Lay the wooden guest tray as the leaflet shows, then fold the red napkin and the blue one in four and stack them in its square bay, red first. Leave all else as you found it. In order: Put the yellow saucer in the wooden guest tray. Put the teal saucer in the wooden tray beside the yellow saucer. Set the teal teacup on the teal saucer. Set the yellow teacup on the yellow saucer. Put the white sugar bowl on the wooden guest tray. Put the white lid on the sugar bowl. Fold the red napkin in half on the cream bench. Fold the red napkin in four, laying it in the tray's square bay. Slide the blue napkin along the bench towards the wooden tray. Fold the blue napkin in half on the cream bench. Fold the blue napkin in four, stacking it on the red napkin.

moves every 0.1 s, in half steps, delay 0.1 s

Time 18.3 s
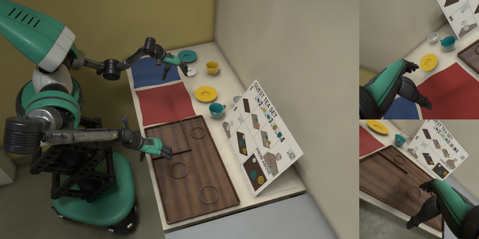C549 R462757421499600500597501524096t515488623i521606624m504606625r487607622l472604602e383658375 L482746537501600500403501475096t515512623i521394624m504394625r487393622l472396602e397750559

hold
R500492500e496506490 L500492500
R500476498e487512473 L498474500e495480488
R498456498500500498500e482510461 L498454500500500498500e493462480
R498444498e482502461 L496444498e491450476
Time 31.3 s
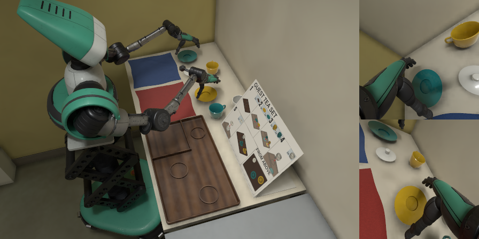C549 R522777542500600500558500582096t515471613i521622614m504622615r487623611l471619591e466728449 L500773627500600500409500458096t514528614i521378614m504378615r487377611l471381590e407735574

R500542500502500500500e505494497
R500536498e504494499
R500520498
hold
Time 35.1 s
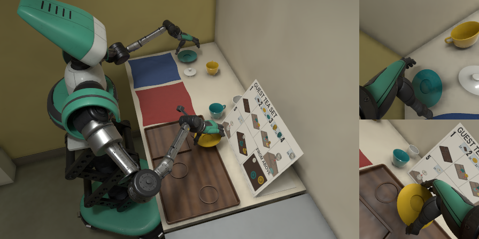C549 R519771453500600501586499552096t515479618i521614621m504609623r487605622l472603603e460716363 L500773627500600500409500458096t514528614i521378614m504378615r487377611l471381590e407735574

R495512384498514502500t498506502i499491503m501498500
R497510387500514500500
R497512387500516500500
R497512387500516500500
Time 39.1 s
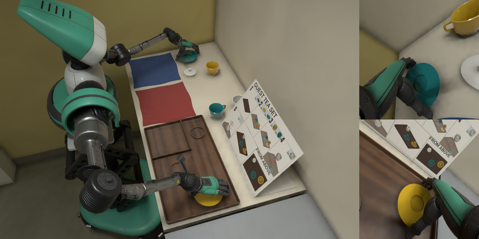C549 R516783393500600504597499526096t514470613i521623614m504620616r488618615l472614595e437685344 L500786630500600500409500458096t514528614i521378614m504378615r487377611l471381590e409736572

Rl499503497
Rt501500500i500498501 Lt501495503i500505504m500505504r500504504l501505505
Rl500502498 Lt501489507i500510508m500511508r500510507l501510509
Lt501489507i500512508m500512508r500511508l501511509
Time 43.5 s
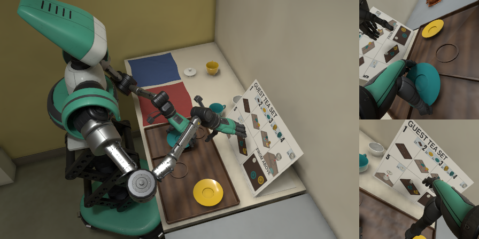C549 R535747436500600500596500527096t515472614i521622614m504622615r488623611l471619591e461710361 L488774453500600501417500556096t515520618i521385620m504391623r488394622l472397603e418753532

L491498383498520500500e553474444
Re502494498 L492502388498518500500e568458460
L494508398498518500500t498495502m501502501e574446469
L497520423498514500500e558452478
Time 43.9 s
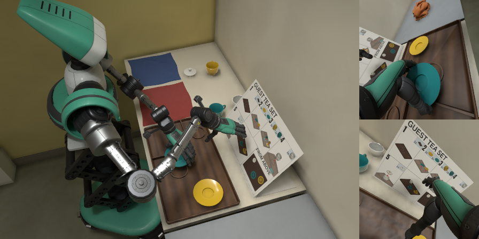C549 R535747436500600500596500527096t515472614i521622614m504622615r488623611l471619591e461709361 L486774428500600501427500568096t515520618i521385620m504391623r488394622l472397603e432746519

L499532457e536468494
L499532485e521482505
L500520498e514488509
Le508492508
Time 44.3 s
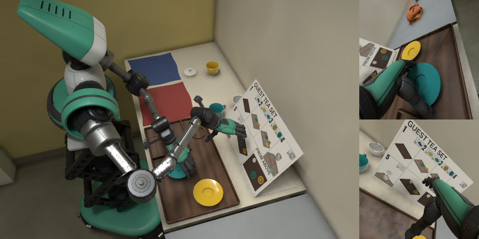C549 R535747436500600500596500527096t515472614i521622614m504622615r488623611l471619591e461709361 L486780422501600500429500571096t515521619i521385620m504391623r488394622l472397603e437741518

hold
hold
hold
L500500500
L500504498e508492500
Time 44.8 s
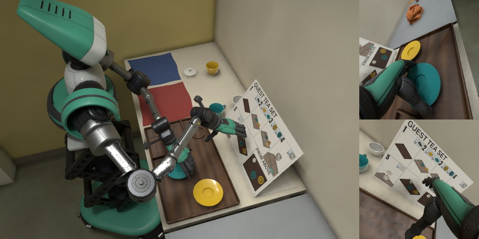C549 R535747436500600500596500527096t515472614i521622614m504622615r488623611l471619591e461709361 L486780422500600500429500571096t515521619i521385620m504391623r488394622l472397603e438740519

L501506496502500502500e514488501
L500508498e514486501
L500508498e512488503
L500508500e509488506
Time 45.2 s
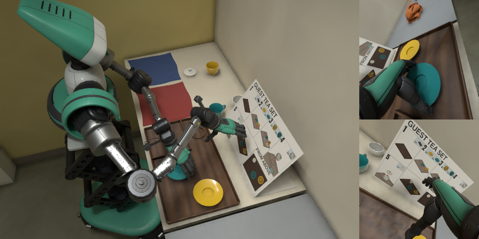C549 R535747436500600500596500527096t515472614i521622614m504622615r488623611l471619591e461710361 L486782421499600501429499571096t515521619i521385620m504391623r488394622l472397603e440738519

L500508500e509490506
L500508502e509490506
L500498500e500500500
hold
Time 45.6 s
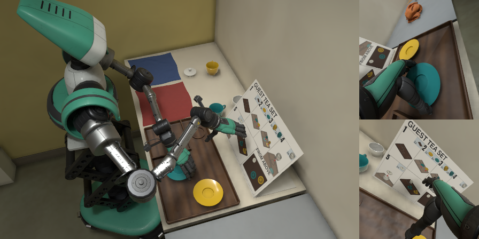C549 R535747436500600500596500527096t515472614i521622614m504622615r488623611l471619591e461709360 L486783421500600500429500571096t515521619i521385620m505391623r488394622l472397603e442736520

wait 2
Lt498495501i500508503m499502500
hold
L500500500i500507503
Lt500498501i500503501m500501500r500501500
Lt501500500i500499500m501500500r500499500
Lt500501499i500499499m501499499r500499499l500499499
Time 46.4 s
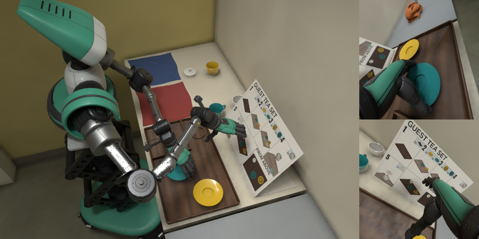C549 R535747436500600500596500527096t515472614i521622614m504622615r488623611l471619591e461709360 L486783421499600500429499571096t515521618i521385620m504391623r487394622l472397603e442737519

Lt500502499i500499499m500498499r500498499l500498499
Lt497502499i500498499m500497499r500497499l500497498
Lt500504498i499496498m500496498r500496498l500497498
L500498502t498507495i499493494m500489493r500490493l500488491
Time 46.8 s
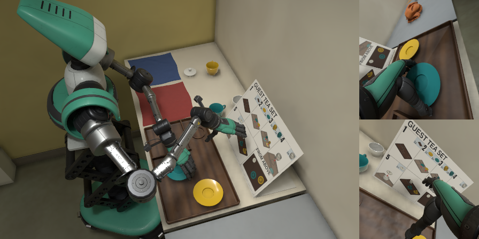C549 R535747436500600500596500527096t515472614i521622614m504622615r488623611l471619591e461709360 L486783421499600500429499571096t514524617i522382618m504388622r487391621l472396602e442737519

Lt499505496i500496495
Lt501502498i500498497r500492494
Lr500494496l499495496
L500484500l499496497e509490504
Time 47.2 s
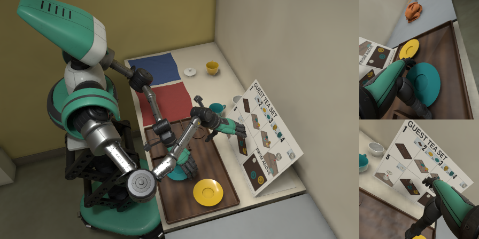C549 R535747436500600500596500527096t515472614i521622614m504622615r488623611l471619591e461709360 L486783421499600500429499571096t514529613i521378613m504378616r487381614l472385594e442737519

L500460502e517480508
L505446526500496498500e517480526
L509448559502490498500
L517466590504484499500
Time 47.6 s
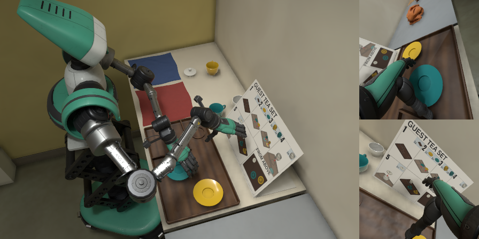C549 R535747436500600501596500527096t515472614i521622614m504622615r488623611l471619591e461709360 L486775424500600501428500569096t515529613i521378613m504378615r487377611l471381591e444733525

L520478605504482501500
L520490611504482501500
L520492613504482501500
L520494613506480499500e478488579
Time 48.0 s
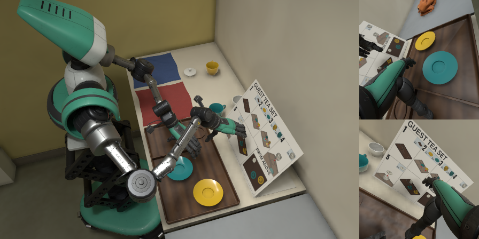C549 R535747436500600500596500527096t515472614i521622614m504622615r488623611l471619591e461709360 L490771445500600503420498560096t515529613i521378613m504378615r487377611l471381590e441733541

L520492613506480499500
L520492611506480499500
L520494611504482501500
L520494611504482501500
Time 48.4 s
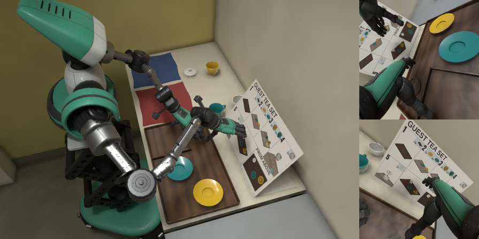C549 R535747436500600500596500527096t515472614i521622614m504622615r488623611l471619591e461709360 L494770468500600506412497548096t515529613i521378613m504378615r487377611l471381590e435731556

L520492611506482499500
R497500516498496500500 L520490611506480499500e466476560
R494502538498488498500 L520492611506480499500e467472558
R492506566497478495500 L520492613504480499500
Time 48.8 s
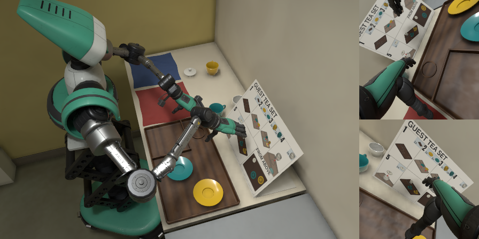C549 R534747438500600500596500528096t515472614i521622614m504622615r488623611l471619591e462710362 L499768491500600509407496536096t515529613i521378613m504378615r487377611l471381590e428726568

R488510590495472495500 L520492613504482499500
R485512603495468495500 L520492613504482499500
R484512609495466493500 L520492611504482499500
R484512609495464493500 L520494611504480501500
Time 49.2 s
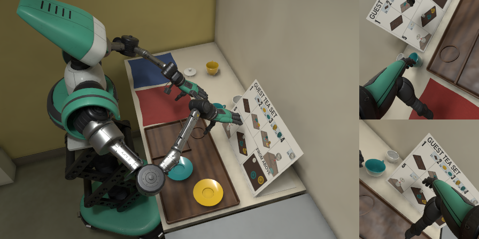C549 R532749456504600497588498547096t515472614i521622614m504622615r488623611l471619591e469717373 L503767513499599512403496524096t515529613i521378613m504378615r487377611l471381590e420722577

R484512609495464493500 L520492611506480499500
R486512610495464493500 L520492611506480499500
R484512609495464493500e531510572 L520492611504482499500e474472525
R484512609495466493500e529504574 L520492613504482499500
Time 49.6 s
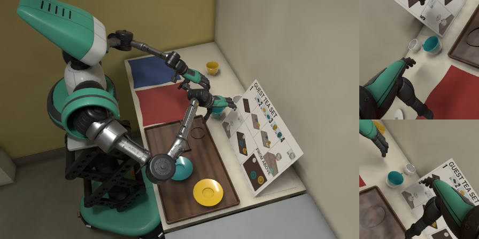C549 R529751475509600496576496565096t515472614i521622614m504622615r488623611l471619591e474720384 L506766533498599515401496512096t515529613i521378613m504378615r487377611l471381590e415719581

R484510607495466493500 L520490613504480499500
R484512607497466493500 L520490611504480499500
R484512607497464493500 L520492611504480499500
R482512609495464495500 L520492611504482499500
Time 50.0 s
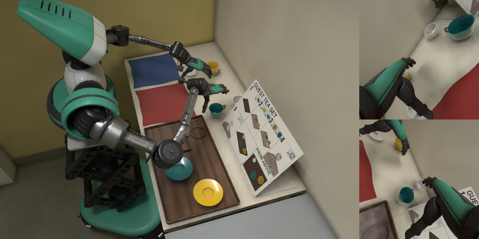C549 R527753497515599495557496582096t515472614i521622614m504622615r488623611l471619591e479721400 L511764556496598517400496498096t515529613i521378613m504378615r487377611l471381590e411714585

R484510609495466493500 L520492611506482499500
R484512609495466493500 L520492611507480497500
R484512607497466493500 L520492611505480497500
R485510605497466493500 L518490611504480499500
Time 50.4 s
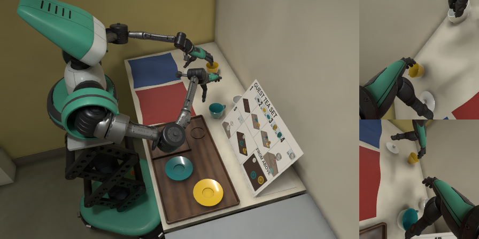C549 R523756519520598495535498593096t515472614i521622614m504622615r488623611l471619591e481720418 L515763578494598519401497485096t515529613i521378613m504378615r487377611l471381590e411712586

R484512599497466495500 L520490611504482499500e519488498
R488510583497472495500 L520492611506482499500e526488493
R490506561499480496500e491474557 L520492611506482499500e531490490
R496500536501488496500e497474530 L519490607507482497500
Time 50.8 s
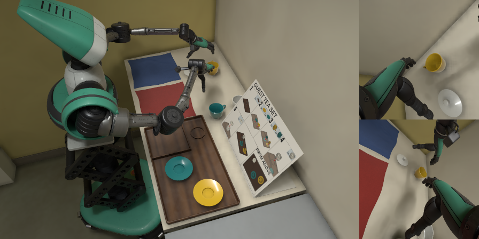C549 R520758539524597497513500599096t515472614i521622614m504622615r488623611l471619591e479716437 L519761601492597521404498472096t515529613i521378613m504378615r487377611l471381590e414710585

R499502514e502482511 L518492602505482497500
L516492585504484499500
L513494562504488499500
L508496537
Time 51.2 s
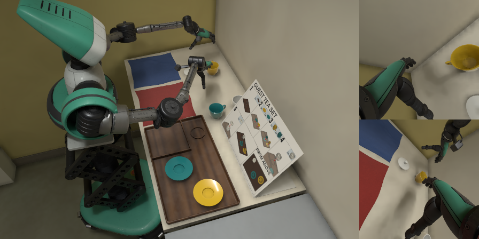C549 R520759544526596498508500600096t515472614i521622614m504622615r488623611l471619591e479712441 L523760624489597522409499459096t515529613i521378613m504378615r487377611l471381590e425708580

L504498517502498498500
hold
hold
hold
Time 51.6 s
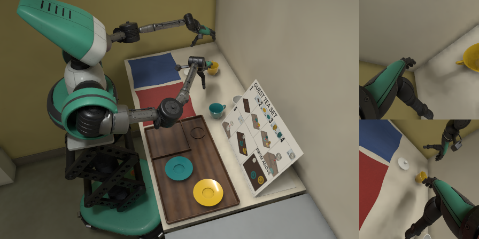C549 R520759544526597499508499600096t515472614i521622614m504622615r488623611l471619591e479712441 L524759627490597523409500458096t515529613i521378613m504378615r487377611l471381590e426707580

hold
B500498500
B500490500
B500476500
B499460500
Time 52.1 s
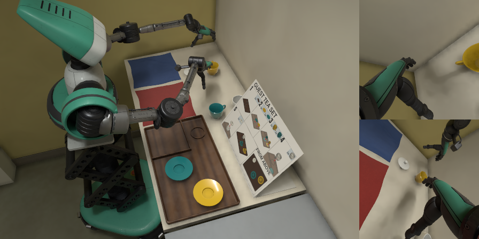C549 R520759543526597498508500600096t515472614i521622614m504622615r488623611l471619591e479712440 L524760626490597523409500458096t515529613i521378613m504378615r487377611l471381590e427707578

B499448500
B499441500
B500440500
B499445500
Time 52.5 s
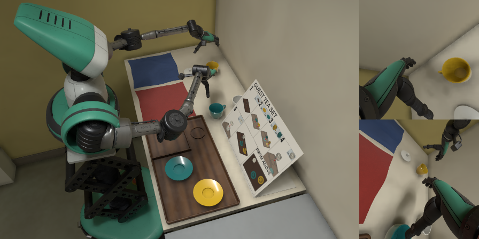C549 R526759521526597499508499600096t515472614i521622614m504622615r488623611l471619591e486712416 L530759604490597523409500458096t515529613i521378613m504378615r487377611l471381590e433707554

B499454500
B499467500
B500483500
hold
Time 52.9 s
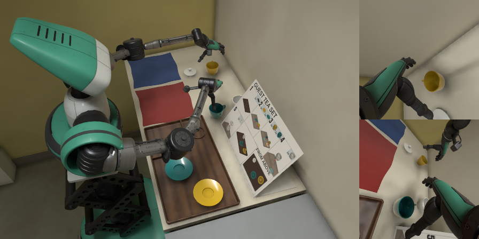C549 R530759505526597499508499600096t515472614i521622614m504622615r488623611l471619591e489712403 L534759588489597524409500458096t515529613i521378613m504378615r487377611l471381590e436707541

hold
hold
hold
hold
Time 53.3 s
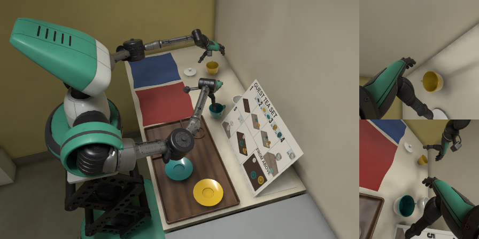C549 R530759505526597498508500600096t515472614i521622614m504622615r488623611l471619591e489712402 L534760589489597523409500458096t515529613i521378613m504378615r487377611l471381590e436707541

hold
hold
hold
hold
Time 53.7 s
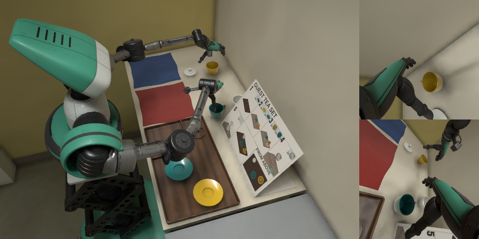C549 R530759504526597499508499600096t515472614i521622614m504622615r488623611l471619591e489712402 L534759587490597523409500458096t515529613i521378613m504378615r487377611l471381590e436707540

hold
R500502498t500504502i500495503m500496503r500497503l500496504 L501508496
R500504498t500510506i500490507m500490507r500492506l500491508e502494498 L501516496
R500508500t500512507i500488508m500488508r500489508l500488509e504490499 L503522497
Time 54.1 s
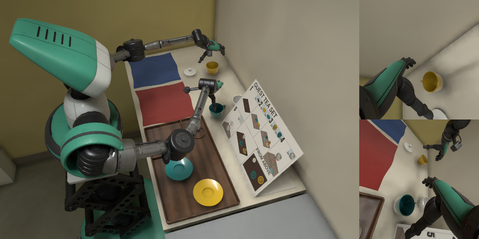C549 R530759504526597499508499600096t515474615i521620615m504620617r488621613l471616593e489712402 L534760587489597523409500458096t515529613i521378613m504378615r487377611l471381590e437708540

R502508500i500488507m500488507r500488507l501489508e504490499 L503518497
R502512500i500487506m500487504r500487505l501493505 L503512497
R502512498t500503502i500495503m500495502r500494502
R502510498500502500500t500504502i500497501m500496500r500497501l500497502
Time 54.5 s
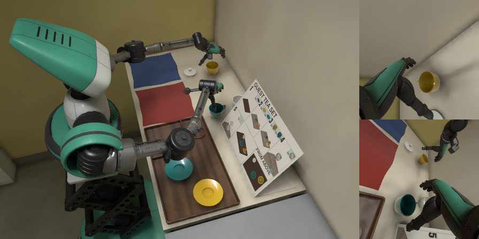C549 R531761504526597498508500600096t515484621i521606624m504606625r488607621l472604602e490711402 L534764587489597523409500458096t515529613i521378613m504378615r487377611l471381590e437709539

R502510498t500503502i500497501m500498500r500497500e502494502 L498498500
R502508500t500504501e504488501
R502506500t500504501e504488501
R500506500t500502501i500503499e502492500
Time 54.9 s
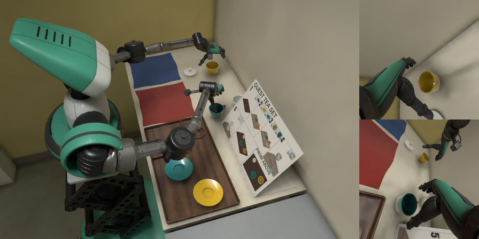C549 R531763504526597498509500600096t515488623i521600626m504602625r488602621l472601604e490710402 L534764587490597523409500458096t515529613i521378613m504378615r487377611l471381590e437709539

R500504500t500506502i500499500m500498500e502492500
R500502498t500502501i500501500m500499500
Rt500503501i500503499
R500500500t500506501i500502499m500499500
